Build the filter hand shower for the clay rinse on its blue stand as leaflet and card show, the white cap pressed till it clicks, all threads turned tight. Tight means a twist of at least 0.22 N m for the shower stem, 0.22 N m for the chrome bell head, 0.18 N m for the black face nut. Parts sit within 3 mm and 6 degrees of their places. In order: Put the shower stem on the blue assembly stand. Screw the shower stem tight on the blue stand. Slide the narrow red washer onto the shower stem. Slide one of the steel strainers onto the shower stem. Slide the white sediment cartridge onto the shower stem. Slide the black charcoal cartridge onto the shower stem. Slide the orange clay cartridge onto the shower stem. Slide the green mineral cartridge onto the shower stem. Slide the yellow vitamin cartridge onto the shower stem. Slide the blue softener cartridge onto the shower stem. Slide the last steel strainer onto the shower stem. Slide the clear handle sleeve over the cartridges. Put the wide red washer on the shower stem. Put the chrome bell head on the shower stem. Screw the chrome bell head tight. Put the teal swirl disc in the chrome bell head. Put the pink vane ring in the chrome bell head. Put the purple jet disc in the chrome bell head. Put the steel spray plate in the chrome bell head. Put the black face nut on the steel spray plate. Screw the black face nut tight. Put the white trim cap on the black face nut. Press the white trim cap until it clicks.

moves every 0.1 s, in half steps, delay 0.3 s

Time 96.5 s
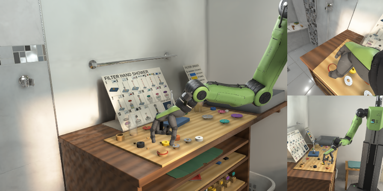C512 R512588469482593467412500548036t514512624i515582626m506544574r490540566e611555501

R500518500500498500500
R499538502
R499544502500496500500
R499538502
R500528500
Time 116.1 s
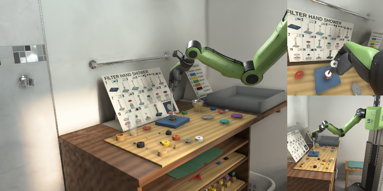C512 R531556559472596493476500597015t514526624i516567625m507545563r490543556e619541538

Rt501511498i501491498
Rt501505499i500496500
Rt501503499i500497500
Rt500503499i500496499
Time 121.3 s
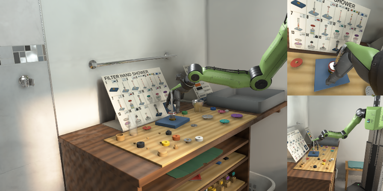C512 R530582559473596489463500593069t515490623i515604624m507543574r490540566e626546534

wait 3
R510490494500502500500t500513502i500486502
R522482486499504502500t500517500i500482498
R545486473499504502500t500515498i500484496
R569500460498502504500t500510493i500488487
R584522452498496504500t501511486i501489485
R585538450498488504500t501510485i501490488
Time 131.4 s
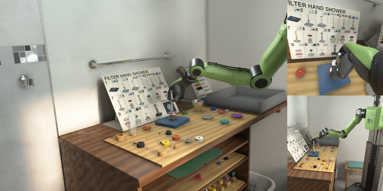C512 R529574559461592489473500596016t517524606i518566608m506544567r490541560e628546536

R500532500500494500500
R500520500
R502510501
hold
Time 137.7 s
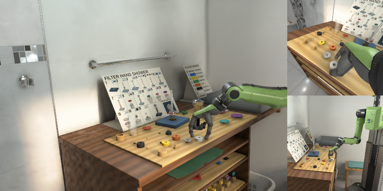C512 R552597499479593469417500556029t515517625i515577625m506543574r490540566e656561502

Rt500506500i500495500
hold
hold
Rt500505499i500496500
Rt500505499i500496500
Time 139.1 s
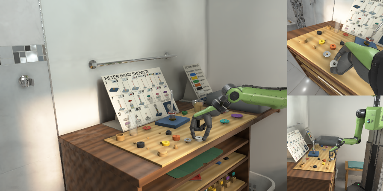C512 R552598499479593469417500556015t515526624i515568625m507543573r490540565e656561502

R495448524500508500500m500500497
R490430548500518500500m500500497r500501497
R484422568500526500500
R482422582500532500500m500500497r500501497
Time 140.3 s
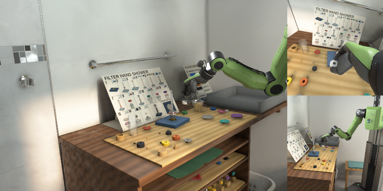C512 R543565535467593483456500590014t515527624i516568625m507544564r490542557e640552529

R485466575500530500500
R489480555500520500500
R495492533502510501500
R499496515502504501500
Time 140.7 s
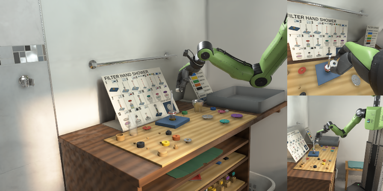C512 R539555554463593494484500599014t515527624i516568625m507545563r490543556e629544539

R503500504
hold
hold
hold
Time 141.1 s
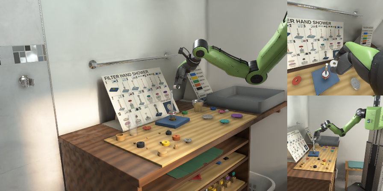C512 R537554560463593496490500600014t515527624i516568625m507545563r490543556e625541542

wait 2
R488498497500496500500
R478500496500492500500t502513496
R469502496500490500500
R469506496500490500500
R478506496500492500500
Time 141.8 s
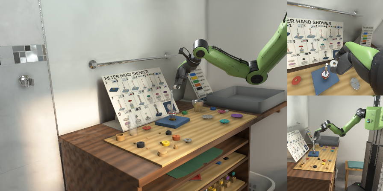C512 R537554560462593496490500599014t515527624i516568625m507545563r490543556e625541541

R488508497500494500500
R496508498
R498512499500498500500
R500526500500496500500
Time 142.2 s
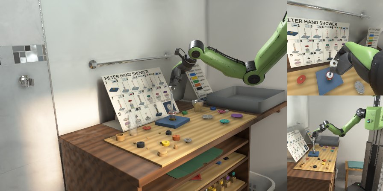C512 R531555559463593494483500599014t516527624i516568626m507545563r490543556e621541539

R500542500500494500500
R502554501500494500500
R500558500500492500500
R500562500500492500500
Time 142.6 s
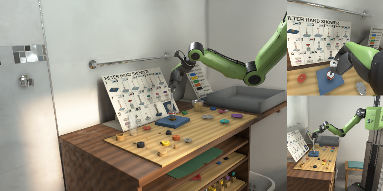C512 R530557559463593493481500598014t516527624i516568626m507545563r490543556e622542538

R500562500500490500500
R500562500499490502500
R500556500499492502500
R502542501500494500500
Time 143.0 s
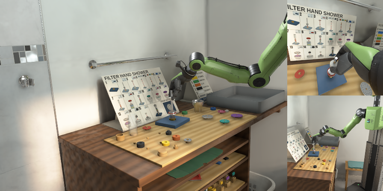C512 R530570559464593491475500597014t516527624i516568625m507545563r490543556e626545537

R500524500500496500500
R500512500
hold
hold
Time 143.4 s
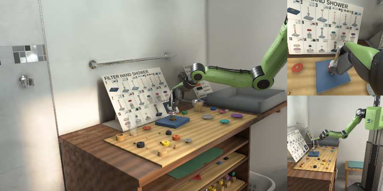C512 R531580559464593489470500595014t516527624i516568625m507545563r490543556e629547535

Rt501510498i501490497
Rt500503499i500496499
Rt500499500i500501500
Rt500498500i500502500
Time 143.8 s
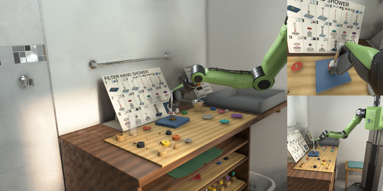C512 R531582559464593488469500595014t516527624i516568625m507545563r490543556e630547535

Rt500497500i500504500
Rt500496500i500504500
Rt500495500i500505500m500499505r500498504
Rt499496500m500500506r500499505
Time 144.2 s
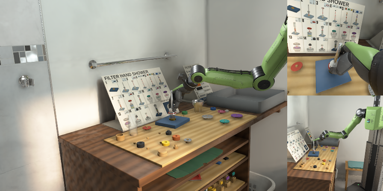C512 R531583559464593488469500595017t516525624i516570625m507545563r490543556e630547535

Rm500501507r500499505
Rm500500506r500499506
Rm500499505
Rr500499504
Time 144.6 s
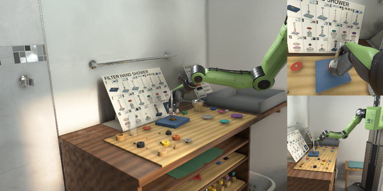C512 R531583559464593488469500595024t516520624i515574625m507544567r490542559e630547535

hold
Rm500500501
hold
R503498499t500497500i500502500
R514486503500506500500
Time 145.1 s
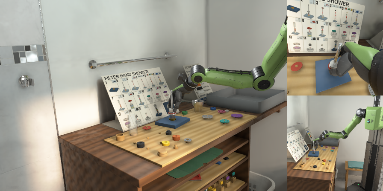C512 R531583559464593488469500595025t515519624i515575625m507543574r490541566e630547535

R530474506500512500500
R550464493500512500500
R561464470
R538478436500488500500
R503498408500468500500
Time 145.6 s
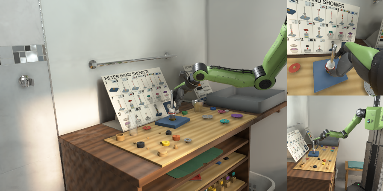C512 R533580560464593490473500596028t515517624i515577625m507543574r490541566e632547537

R471512392498456499500
R455518391501454498500
R444518392500456500500
R439518397500460500500
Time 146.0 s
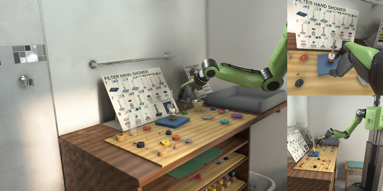C512 R541576546465593486462500592029t515517624i515577625m507543574r490541566e639549536

R434518399500462500500
R430518401500464500500
R427518404499468502500
R423518407499470502500
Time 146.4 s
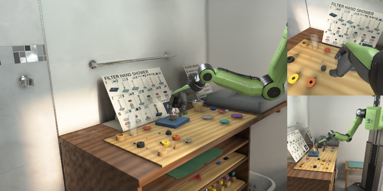C512 R529579524472593476436500576029t515517624i515577625m507543574r490541566e632555520

R421520412500472500500
R417520419500476500500
R419518434499480502500
R424518450499486502500
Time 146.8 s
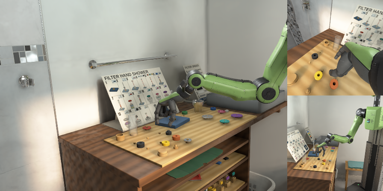C512 R514583504478593470419500559029t515517624i515577625m507543574r490541566e619554504

R437516469500492500500
R448512488
R464508500
R479504506
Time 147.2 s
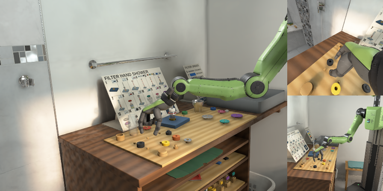C512 R498587491482593467412500548029t515517624i515577625m507543574r490541566e604547495

R490502506
hold
hold
hold
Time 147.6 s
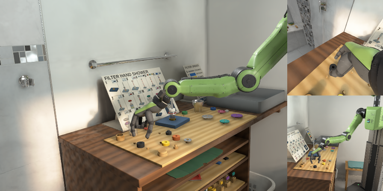C512 R491589490483593467412500547029t515517624i515577625m507543574r490541566e596540495

hold
R500516500
R500532500
R500538500
R499536502
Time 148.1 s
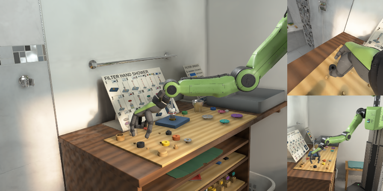C512 R491589491482593467412500548029t515517624i515577625m507543574r490541566e595539495

R502528501
R502520501
hold
hold
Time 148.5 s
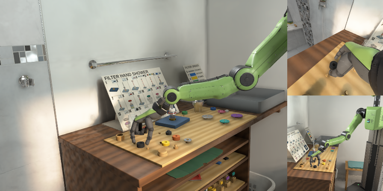C512 R491597491482593467412500548029t515517624i515577625m507543574r490541566e594538495

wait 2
Rt500505500i500495500
hold
Rt500505500
Rt500504500i500495500
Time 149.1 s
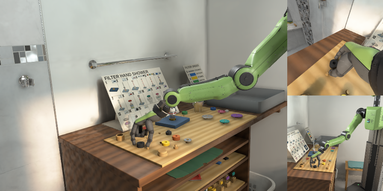C512 R491599491482593467412500548029t515517624i515577625m507543574r490541566e593538495

Rt500503500
Rt500503500i500495500
Rt500503500i500495500
Rt500503500i500498500
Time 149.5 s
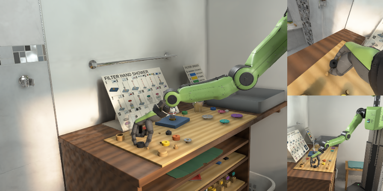C512 R491599491482593467412500548020t515522624i516571625m507543574r490541566e593538495

Ri500497499
Rt500508499i501492498m500500498r500500498
Rt501513497i502486496m500500497r500500497
Rm500500497
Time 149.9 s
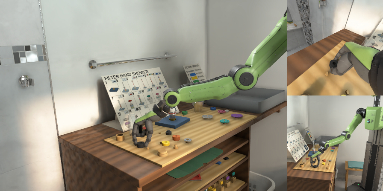C512 R491598491482593467412500548017t515524624i515568626m507543574r490541566e593538495

Rt501515496i501485496m500500497r500500497
R500498500i501486496m500500497r500500497
R500496500m500500497
R500494500m500500497r500501497
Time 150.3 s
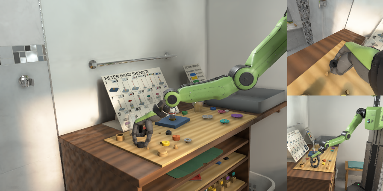C512 R491599491482593467412500548015t515525624i516567625m507543571r490541563e593538495

R500496500
R500498500m500500497r500501497
hold
Rm500500497r500501498
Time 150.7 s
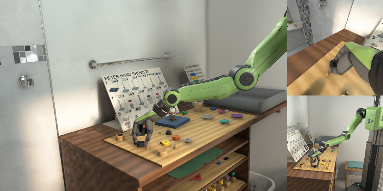C512 R491598491482593467412500548015t515526624i515567625m507544568r490541559e594538495

hold
R500494500
R500482500m500501499r500501499e500482500
R500468500e500464500
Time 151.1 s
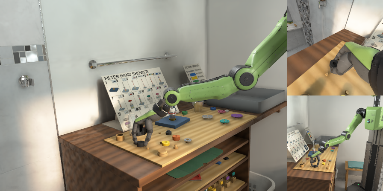C512 R491598491482593467412500548015t515526624i515567625m507544564r490542557e594538495

R500458500e500454500
R501464498e500464500
R500480500e500478500
hold
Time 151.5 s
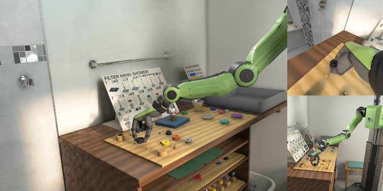C512 R491593491482593467412500548015t515526624i515567625m507544563r490543556e594535495

R500500500
hold
hold
R503490504500502500500
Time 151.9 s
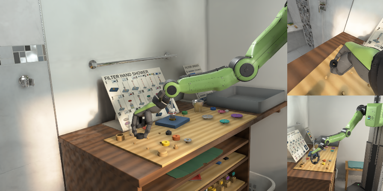C512 R491589491482593467412500548015t515526624i515567625m507545563r490543556e593529495

R508480511
R518468527500506500500
R531460542500510500500
R541452558500516500500
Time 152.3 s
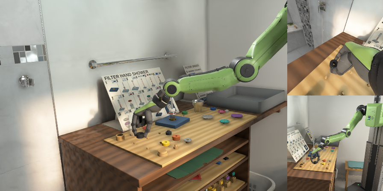C512 R491588491482593467412500548015t515526624i515567625m507545563r490543556e594530495

R548450566500518500500
R552446577500522500500
R556446581500526500500
R560446587500528500500
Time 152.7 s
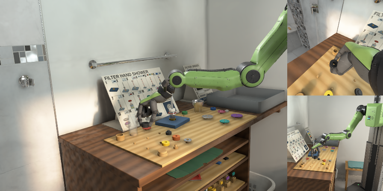C512 R498579501479593469417500556015t515526624i515567625m507545563r490543556e601536499

R561448588500532500500
R561450588498534499500
R561452588499536497500
R562454591501538498500
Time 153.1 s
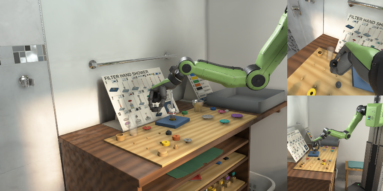C512 R509568519473593474429499570015t515526624i515567625m507545563r490543556e611541509

R562454593500540500500
R563460593500544500500t500513496
R562466591501544498500
R556476581501542498500
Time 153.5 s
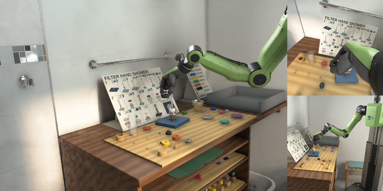C512 R520559535468593480446500584015t515526624i515567625m507545563r490543556e620541523

R546486569500538500500
R533502552500526500500
R520512532501514498500
R511512514
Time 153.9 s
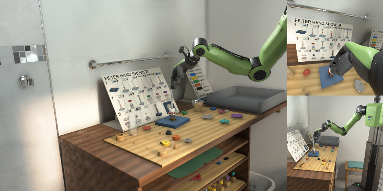C512 R534552555463593491477500597015t514526624i515567625m507545563r490543556e626536536

hold
hold
hold
hold
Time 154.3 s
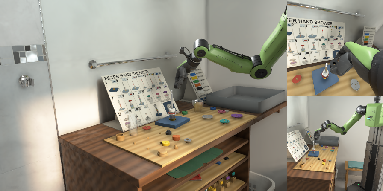C512 R538554561463593495487500599015t514526624i515567625m507545563r490543556e629535541

hold
Rt502514497
hold
R500500500
hold
R497500501
R487500498500498500500
R478500496500492500500
R470502494500490500500
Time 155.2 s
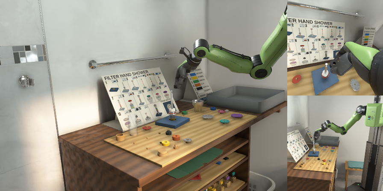C512 R538554561463593495487500599015t514526624i515567625m507545563r490543556e629535541

R469504496500490500500
R478506496500492500500
R488508497
R496508498499498502500
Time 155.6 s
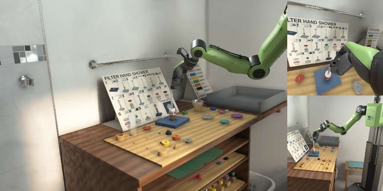C512 R533554560463593493481500598015t514526624i515567625m507545563r490543556e626535539

R500512500
R500524500500496500500
R500536500500494500500
R500548500500492500500t503514497
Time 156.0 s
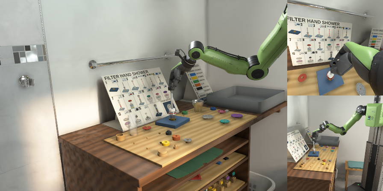C512 R530556559463593492478500598015t514526624i515567625m507545563r490543556e624535538

R500554500500492500500
R500556500500492500500
R500556500500492500500
R500554500500492500500
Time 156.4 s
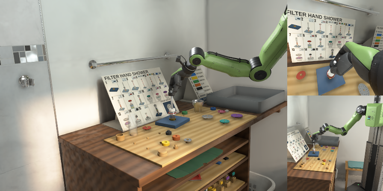C512 R530564560464593490474500597015t514526624i515567625m507545563r490543556e627536537

R500548500501492503500
R500536500501494503500
R500524500500496500500
hold
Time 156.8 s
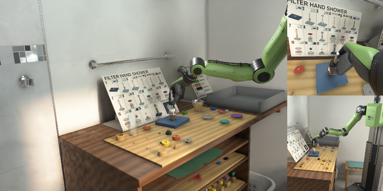C512 R530574560465593488469500595015t515526624i515567625m507545563r490543556e629538535

hold
R500500500
hold
Rt501510498i502489498
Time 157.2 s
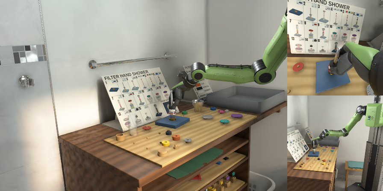C512 R530580560465593487466500594015t515526624i515567625m507545563r490543556e630539534

Rt500504499i500496499
Rt500499500i500501500
Rt500498500i500502500
Rt500497500i500503500
Rt500496500i500504500
Rt500495500i500505500m500499505r500498504
Rt500497500m500500506r500497506
Rm499500506r500498507
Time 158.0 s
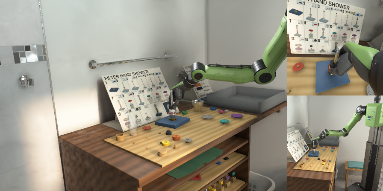C512 R530580560465593487466500594019t515523624i515569625m507545563r490543556e630539534

Ri500501500m499500506r500499506
Rm500499505r500500505
Rm500500502
Rm500500502
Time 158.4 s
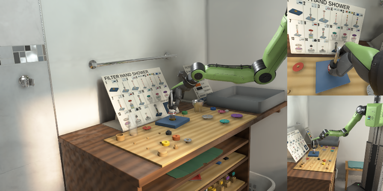C512 R530580560465593487466500594025t515519624i515574625m506544569r490541562e630539534

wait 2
R517490502500504500500t500497500i500503500
R532480498501508498500
R545474473502500496500i500502500
R545474440502488496500
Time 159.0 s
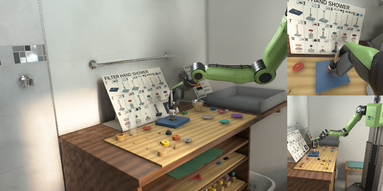C512 R530580560465593487466500594025t515519624i515575625m506543574r490541566e630539534

R526486410503472495500
R504500393502460492500
R484510387502454492500
R475516387504454493500
